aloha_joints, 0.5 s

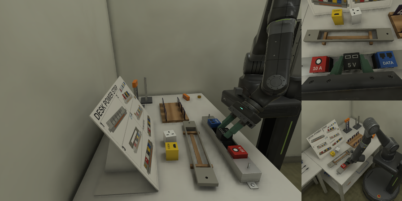R joints -62 46 106 98 -37 135, 360 305 66, 66 -1 -75, -2 -100 0, 44. Torso joints 489. Base. Camera 651 807 418, -1 -93 -37, -100 3 -6
[-1.081, 0.798, 1.852, 1.718, -0.638, 2.360, 0.40, 0.489, 0.000, 0.000, 0.000]

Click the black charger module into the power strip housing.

[-1.090, 0.857, 1.841, 1.668, -0.637, 2.434, 0.27, 0.488, 0.000, 0.000, 0.000]
